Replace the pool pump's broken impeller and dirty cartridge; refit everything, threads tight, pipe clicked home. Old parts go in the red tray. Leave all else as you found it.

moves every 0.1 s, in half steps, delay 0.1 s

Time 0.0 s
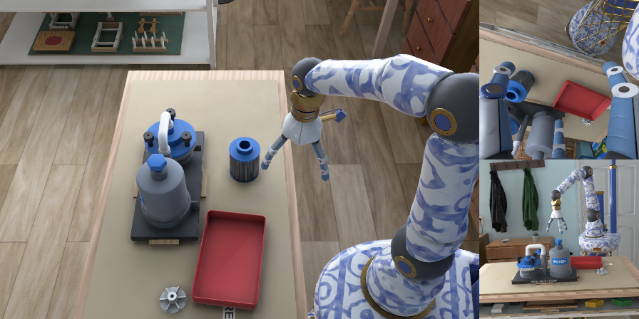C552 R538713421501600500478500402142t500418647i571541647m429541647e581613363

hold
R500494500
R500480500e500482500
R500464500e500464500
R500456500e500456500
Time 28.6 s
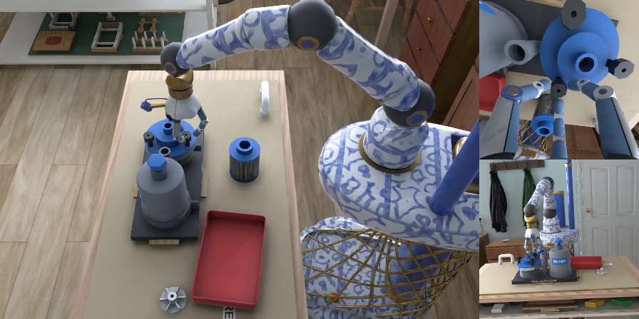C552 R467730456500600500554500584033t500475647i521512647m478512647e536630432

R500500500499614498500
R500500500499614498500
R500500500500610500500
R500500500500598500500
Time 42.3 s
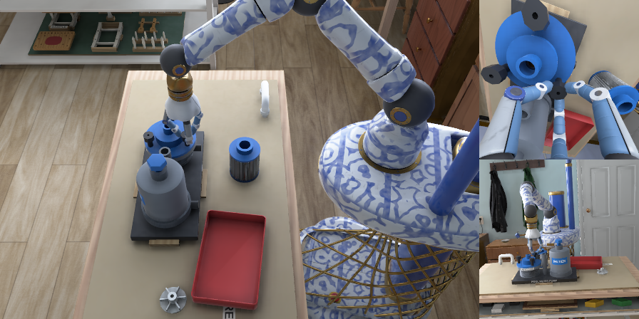C552 R467731455500600500597500477021t500480646i514510646m484510646e540634470

R498496501t500508497i491492495m509494495
R498498501t500501500i499500500m501500500
Rt500499500i501500500m499500500
Rt500498500i501500500m499500500
R500498500t500498499i502500499m499500499
R500494500500508500500t500497499i502500499m498500499
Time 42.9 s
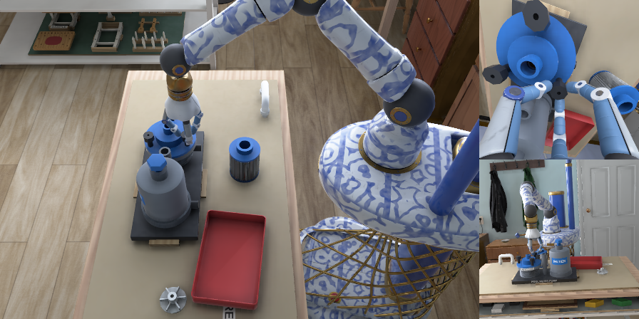C552 R467731455500600500597500477026t500478646i516512647m482511646e540634470

R500496500500532500500t500499500i502500499
R502498499500560500500m498500500
R502500499498588501500m499500500
R500500500498606501500
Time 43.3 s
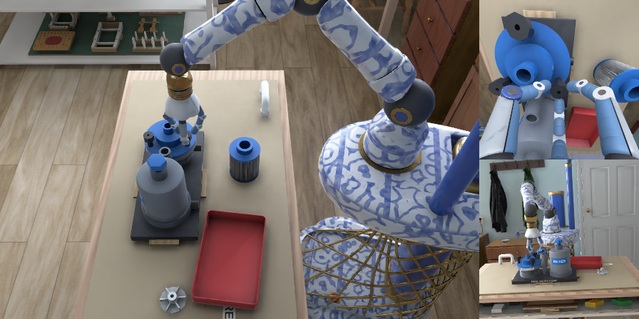C552 R467730455500600500585500447029t500477646i518512646m480512646e540633468

R500498500500614500500t500499500i502501500
R500500500500614500500i503500501m499501501
R500500500500616500500
R500498500500616500500
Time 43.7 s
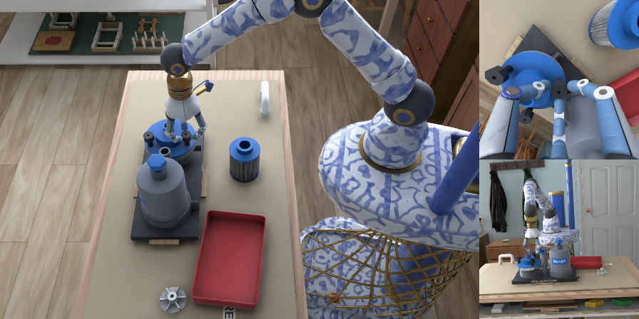C552 R467730455500600500514500401031t500476646i520513646m480512646e540630462

R500498500498612501500t500499500m499500500
R500500500498614501500
R501500502499614498500
R500500500499612498500
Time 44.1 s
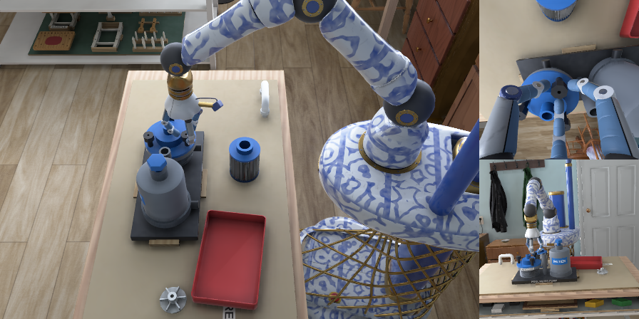C552 R467730455500600500432500426033t500475646i521512647m479512647e539628455

R500500500500612500500
R501498502500614500500
R500498500500614500500
R500500500498614501500
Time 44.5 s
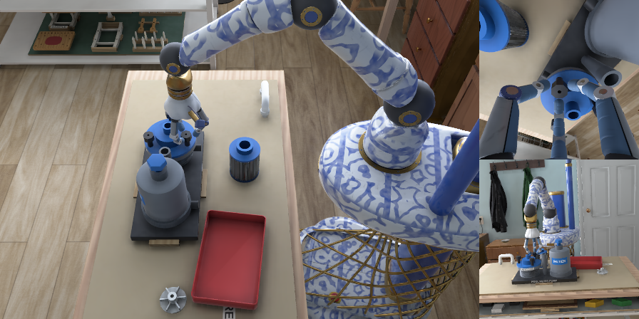C552 R467730455500600500400500504033t500475646i521512647m478512646e538628449

R502500499498614501500
R503500501500616500500
R500500500500614500500
R500500500500614500500
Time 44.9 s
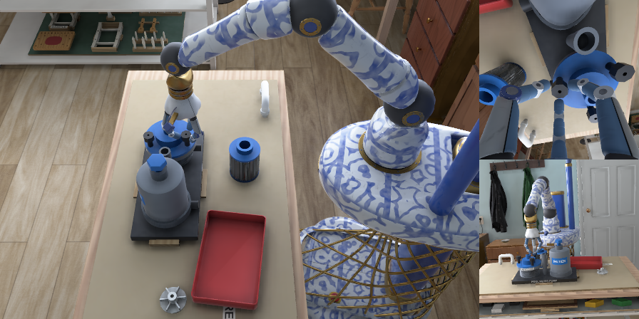C552 R467730455500600500440500580033t500475646i521512647m478512646e538628443

R500498500500614500500
R500500500500610500500
R500500500500596500500
R500500500500576500500
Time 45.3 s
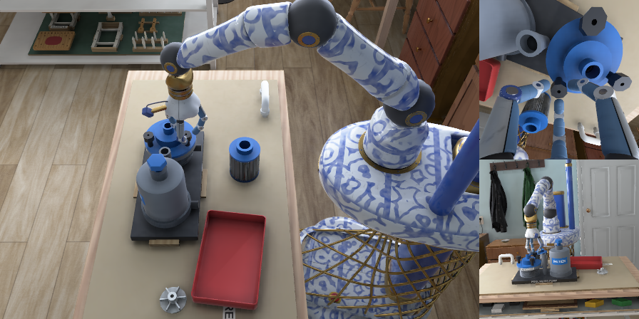C552 R467730455500600500520500598033t500475646i521512647m478512646e537629436

R500500500500544500500
hold
hold
hold
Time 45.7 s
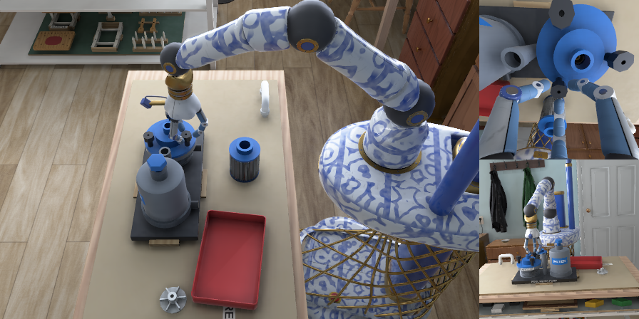C552 R467730456500600500546500589033t500475646i521512647m478512646e536629433

R500504500t500504500i496497500m504498500
R498508501500498500500
Rt500504500i495497500m504498500
R500500500500494500500t500504500i495498500m502499500
R500498500500468500500t500499500i495498500m500500499
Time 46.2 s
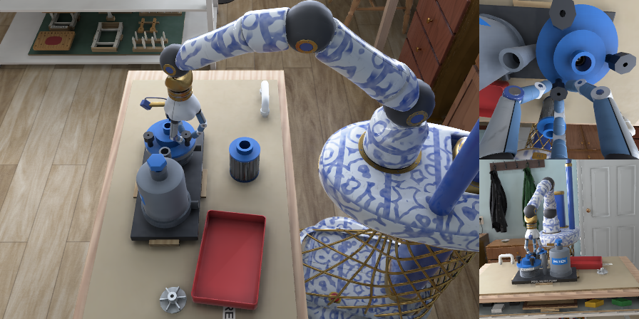C552 R467731456500600500545500589026t500479646i517510647m481511647e536630433

R500500500500440500500t500503499i495497498m505497498
R501500502500412500500t500509496i488492493m514493494
R502498499500394500500t500515493i482488488m521489489
R500498500500386500500t500516492i481488487m521489488
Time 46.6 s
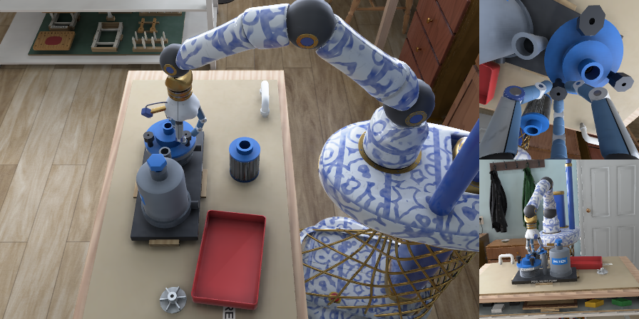C552 R467731456500600500494500600023t500480646i515509647m482510646e537629438

R500498500500386500500t500515493m520490489
R500500500500386500500
R500500500500384500500
R500500500500386500500i482489489
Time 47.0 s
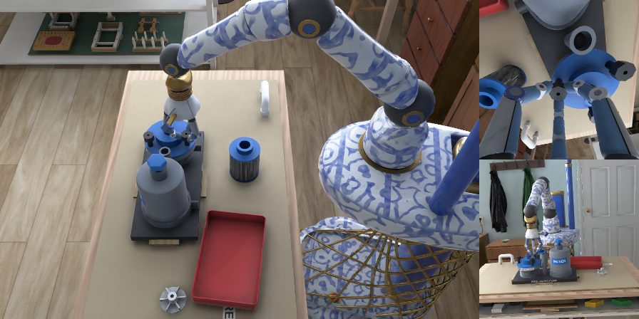C552 R467731455500600500419500559022t500480646i515509646m483509646e537628445

R500500500500386500500
R500498500500386500500
R500498500500388500500
R500500500501386502500
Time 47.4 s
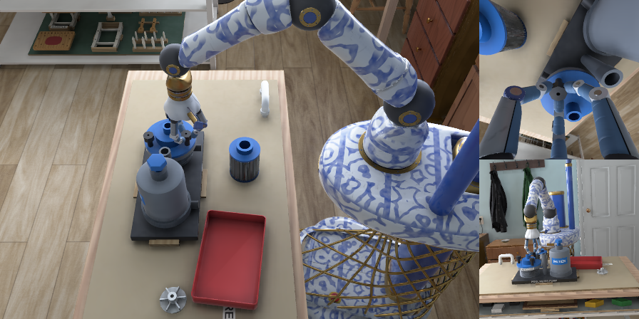C552 R467731455500600500403500475022t500480646i515509646m483510646e538628451

R501500502501386502500
R501500502502386499500
R500500500502388499500
R500500500500386500500
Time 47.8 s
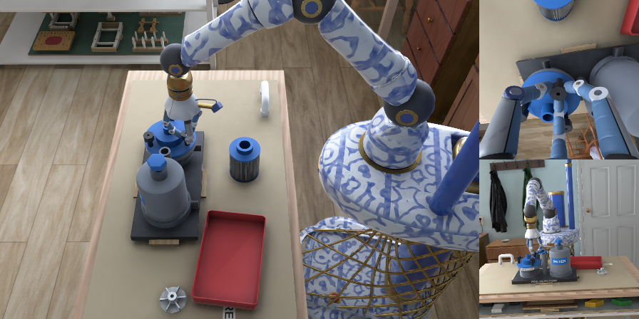C552 R467731455500600500447500415022t500480646i515509646m483510646e539629456

R501498502500386500500
R500500500502388499500
R500500500502386499500
R500500500500386500500
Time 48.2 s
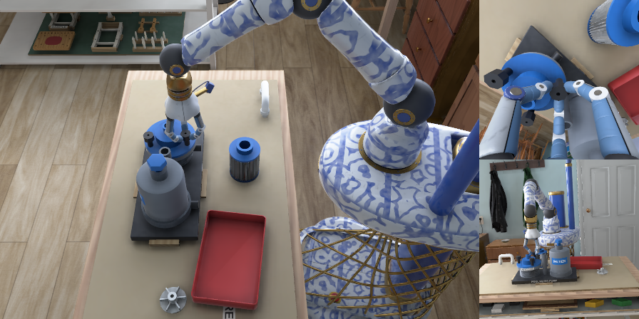C552 R467731455500600500532500405022t500480646i515509646m483510646e539631463

R500500500500388500500
R500500500500402500500t500515493i482488489m519489490
R500498500500424500500
R500496500500456500500
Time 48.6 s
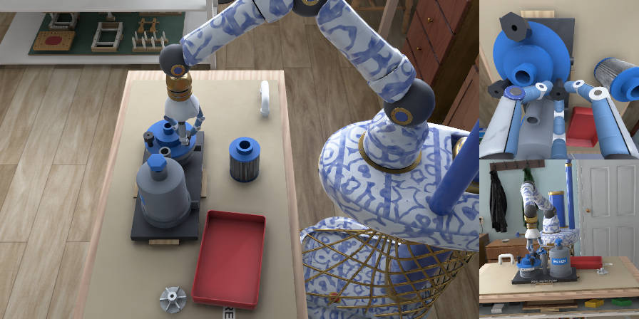C552 R467731455500600500591500458022t500480646i515509646m483510646e539634469

R500494500
Rt500513494i485489491m516491492
Rt500510496i488491493m513493494
hold
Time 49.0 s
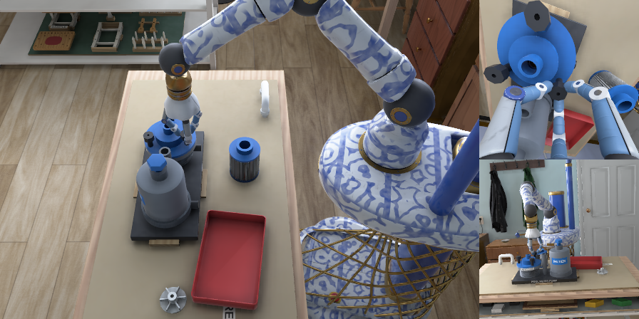C552 R467730455500600500597500477022t500480646i515508646m483509646e540634470

R500498500
Rt500511495
hold
R500488500
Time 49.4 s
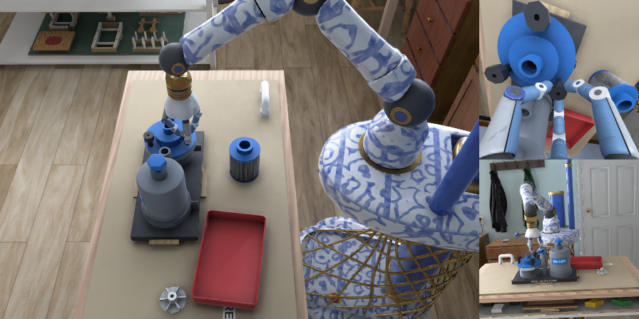C552 R467730455500600500597500477022t500479646i516508646m483509646e540634470

R501468502
R510456505501514502500
R525460511500536500500
R541474516498560501500i488492493m512493494
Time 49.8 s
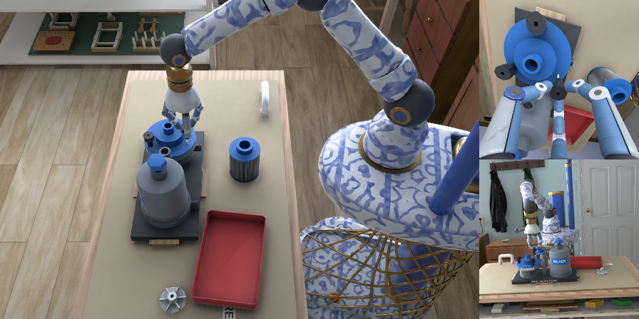C552 R469722456500600500593500464022t500480646i516508646m483509646e544629469

R554496524498584501500
R562510528499598498500t500513494i485490491m515492492
R562518530499600498500t500514493i484489490m516491491
R562522530500600500500t500515493i483489490m517490491
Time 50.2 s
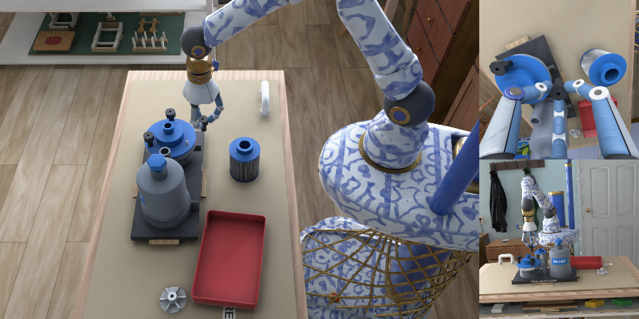C552 R480723461500600500557500418022t500480646i516508646m483510646e551622467

R564522530500602500500
R564522530499602498500
R562522530499600498500
R562522528500600500500
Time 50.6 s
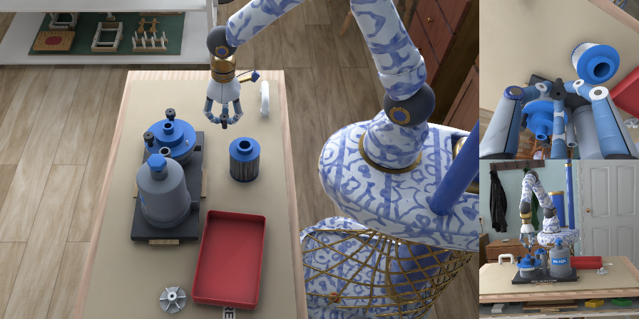C552 R496729469500600500473500404022t500480646i516508646m483509646e559614463

R562522528500600500500
R562526528499600498500
R559530527499600498500
R555534526500600500500
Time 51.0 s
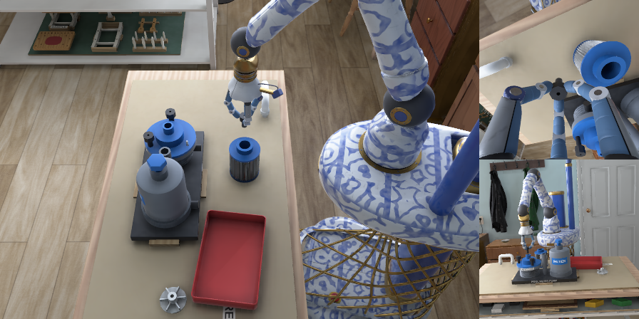C552 R508734475500600500418500442022t500480646i516508646m483509646e562612460

R552540525500600500500
R547548522500598500500
R540554519500596500500
R528556514500580500500
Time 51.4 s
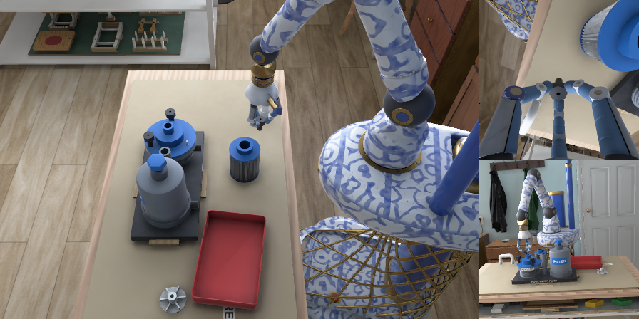C552 R519744480500600500401500515022t500480646i516508646m483509646e561612460

R515558508500550500500
R508552504500526500500
R504536501
R502520499t500512494i486490492m514491493
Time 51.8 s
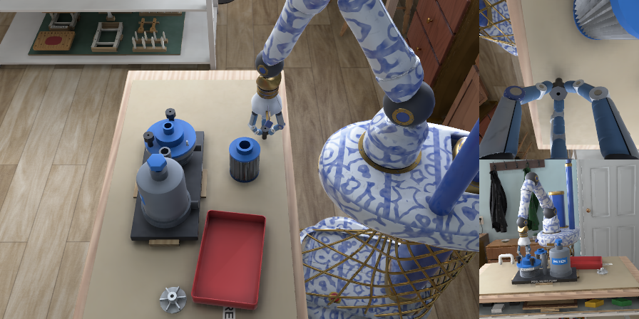C552 R523756482500600500412500548022t500480646i516508646m483509646e553618463

Rt500510496i488492494m511493495
Rt500511495i487491493m512492494
Rt500512495i485490492m514491493
Rt500514494i483489490m516490492
R500500500500500500500t500515493m517490491
hold
Rm516490491
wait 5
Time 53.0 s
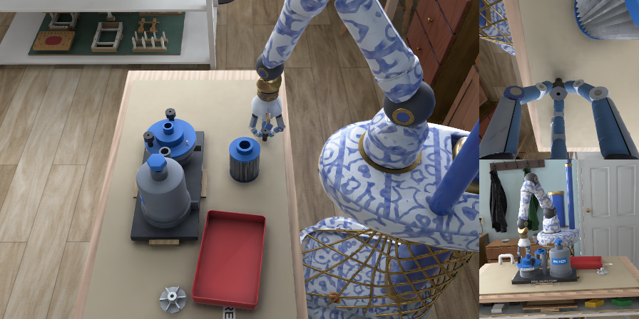C552 R523757482500600500412500548022t500480646i516508646m483509646e552620463

Rt500510495i488492493m512493494
R500500500500502500500t500503499i496497499m504498499
Rt500499500i501500500m499500500
Rt500499500i501501500m499501500
Rt500498500i501501500m498501500
Rt500498500i502501500m498501500
R500498500t500495500i506504500m495502500
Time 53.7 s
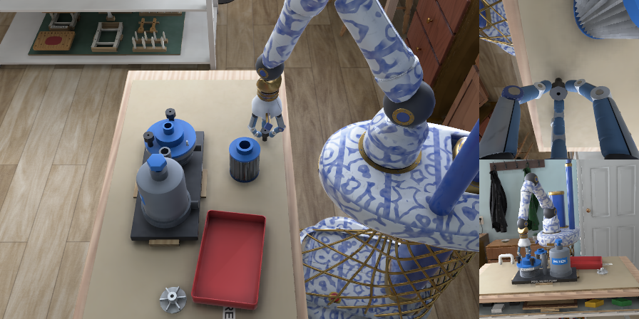C552 R523757482500600500413500549027t500477646i518510647m481511646e551620463

R500492500m496502500
R500478500m497502500
R500464500
R496450499500506500500
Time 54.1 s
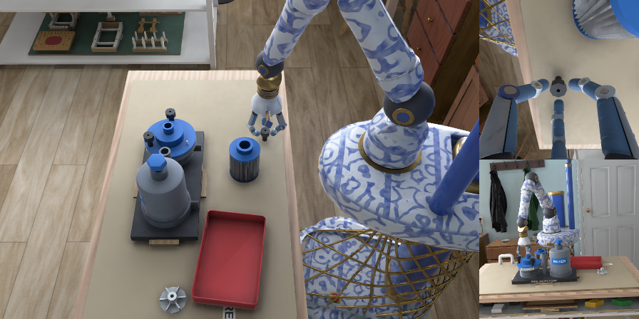C552 R523752482500600500413500549038t500473646i524513647m477513646e555617462

R489444497500518500500
R470450497498548501500
R449458498498574501500t500500501
R434464496499588498500
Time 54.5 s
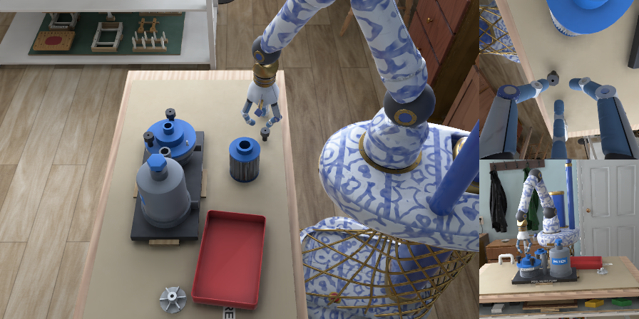C552 R518742481499600500429500570038t500473646i524513647m477513646e558613457

R429468496499594498500
R427470496498596501500
R427470496499596503500
R425468495501598502500
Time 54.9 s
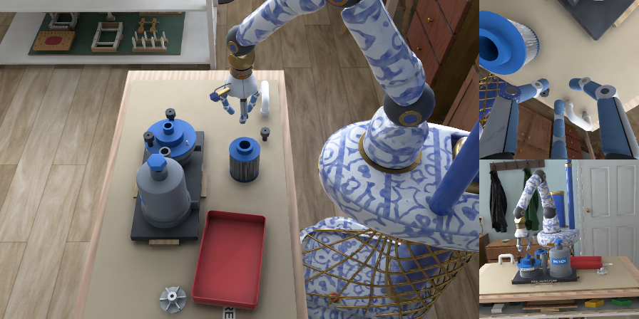C552 R502735480500600499492501600038t500473647i524513647m477513646e552615449

R427470494500596500500
R427472496500596500500
R428470498500598500500
R427470496498596501500
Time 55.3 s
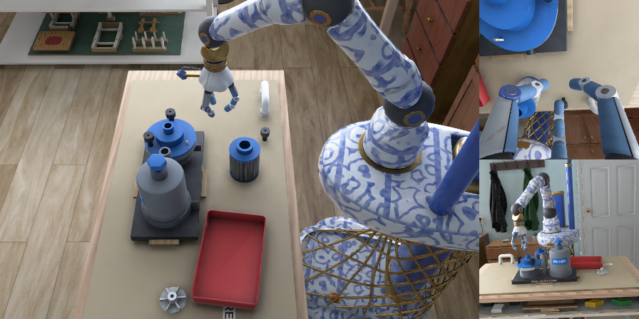C552 R486729479500600500562500579038t500473647i524513647m477513646e544621442

R427472494499596503500
R425474497501596502500
R425478497500596500500
R427488496500594500500
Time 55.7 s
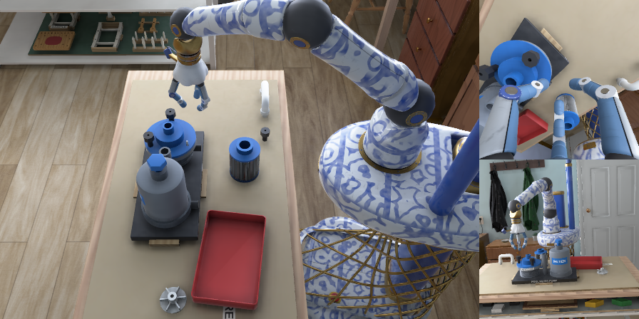C552 R469722478500600500599500516038t500473647i524513647m477513646e535630437

R432498497500586500500
R446502496498566501500
R464504499499546503500e474546498
R482502502501524502500e484532489
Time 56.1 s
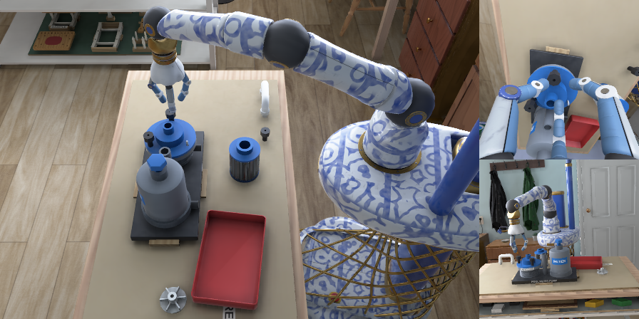C552 R456722477501600500592499460038t500473647i524513647m477513646e526643438

hold
hold
hold
hold
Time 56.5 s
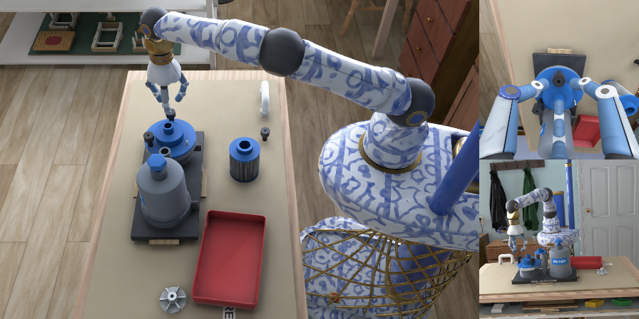C552 R454722477500600500589500454038t500473647i524513647m477513646e524647436

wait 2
R500516500500502500500
R500532500
R498536501
R501532502
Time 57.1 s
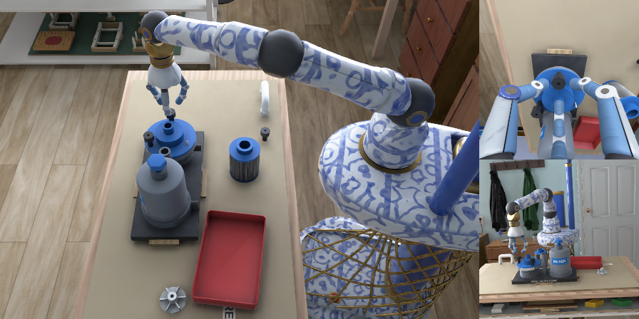C552 R454726477500600500589500454038t500473647i524513647m477513646e524648436

R501518502
R500506500
hold
hold
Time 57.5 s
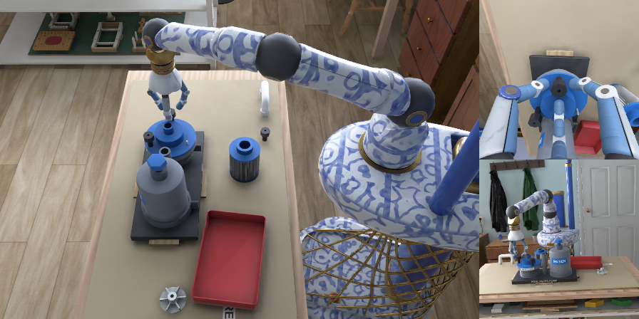C552 R454730478500600500589500454038t500473647i524513647m477513646e523650436

R500506500500498500500t500504500i497499500m502499500
R500512500t500506500i495498500m504498500
Rt500506500m504498500
R500502500t500506500i495497500m504498501
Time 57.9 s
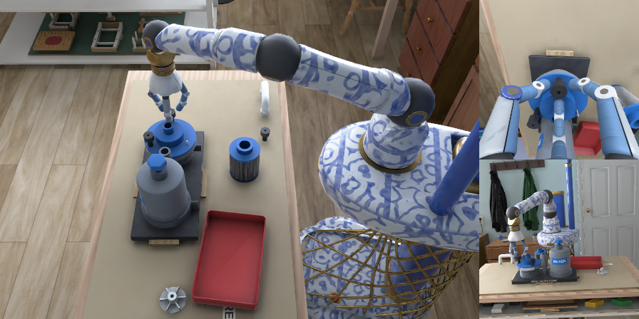C552 R454731478500600500589500454033t500476647i522513647m479512646e523651436

Rt500506500i495497500m504498501
Rt500501500i495497500m501499500
Rt500502499i499499499m502498499
R500500500500494500500t500514494i486491492m516490492
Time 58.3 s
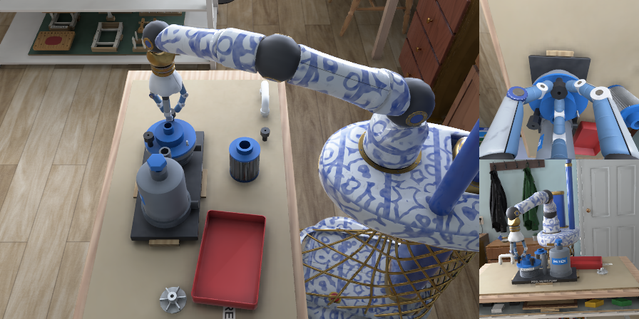C552 R454732478500600500589500454025t500480648i517510647m481511648e523651436

R500500500500468500500t500525487i474485482m528484482
R500498500500440500500t500524487i474485482m527484482
R500498500501412502500
R502498499501394502500t500524486i474483481m527483480
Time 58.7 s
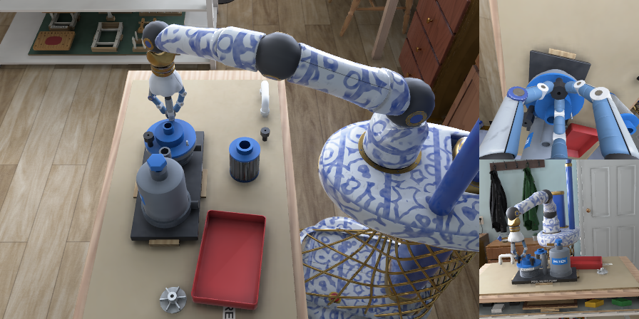C552 R454732478500600500597500477021t500482647i515510646m484510646e523650437

R502496499500388500500t500526484i471481478m530481477
R502496499502386499500t500529482i468479474m533480474
R502496499503384501500t500530480i467479472m534479472
R502496499501386502500t500530481e504490513
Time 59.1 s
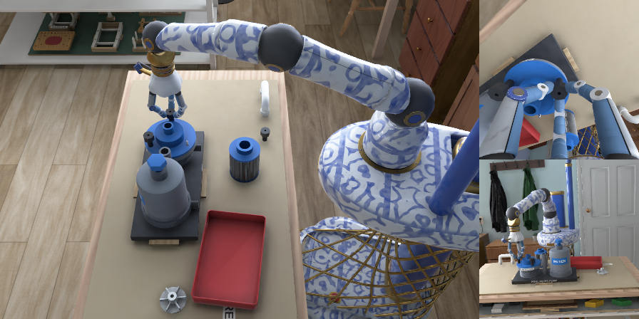C552 R454732478500600500582500557021t500482647i515510646m484510646e524647441

R500496500500386500500i467478472
R500496500502386499500
R502496499500384500500
R502496499500386500500
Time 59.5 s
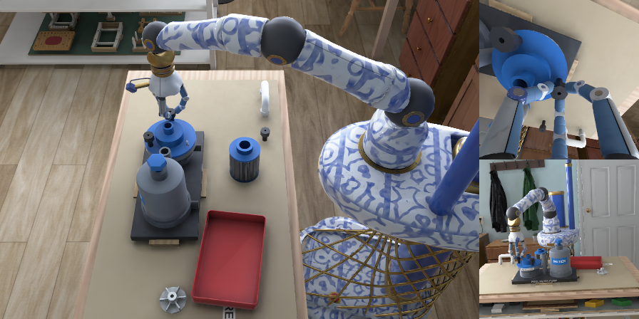C552 R454732477500600500497500600020t500483646i515510646m484511646e526645446

R500496500501386502500
R500496500501386502500
R500496500500386500500
R500496500500386500500
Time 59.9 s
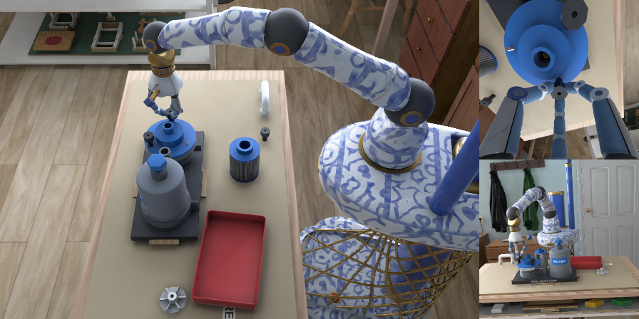C552 R454732477500600500428500570020t500482646i515510646m484511646e527643449

R500496500501384502500
R500496500501386502500
R500496500502386499500
R500496500502386499500i468477472
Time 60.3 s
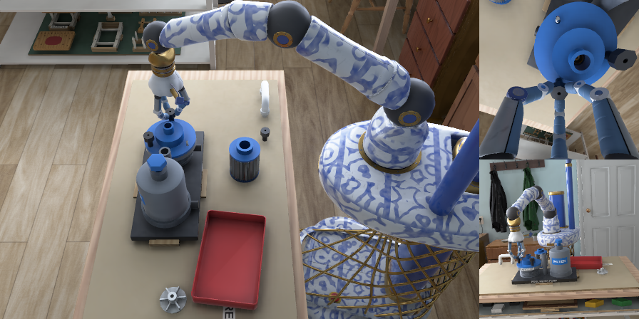C552 R454732477500600500402500479020t500482646i515510646m484510646e528643455

R500496500500386500500
R500496500500384500500
R500496500501384502500
R499496498501386502500
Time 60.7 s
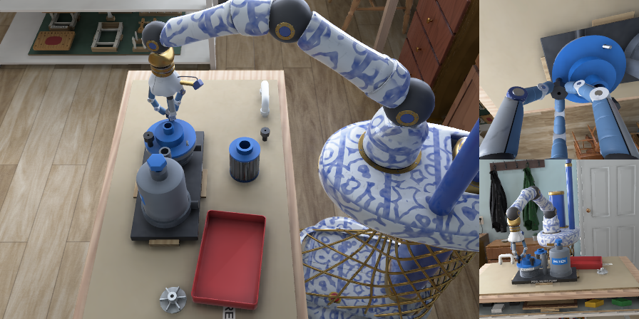C552 R454732477500600500445500417020t500482646i515510646m484510646e529643459

R499496498500384500500e502502514
R499496498500386500500
R499496498500386500500
R499496498500384500500m533478473
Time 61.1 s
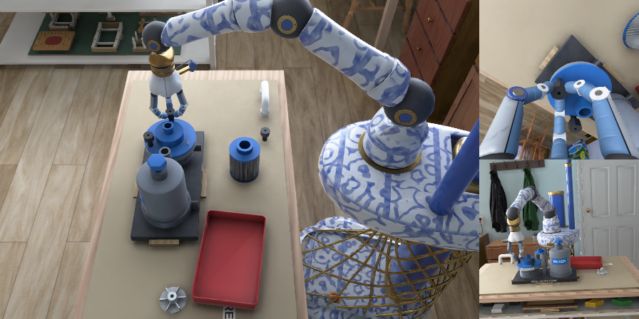C552 R454732477500600500539500408020t500482646i515510646m484510646e531643464

R499496498500386500500
R499496498500392500500
R499496498500412500500
R501498497500438500500e509512535
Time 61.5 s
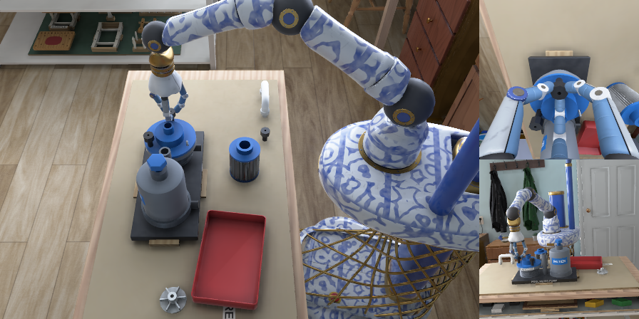C552 R454732477500600500591500459020t500482646i516510646m484511646e531644467

R501500497500452500500e515534567
R502498499500470500500e512534557
R500496500
Rt500526485i473479479m528480479
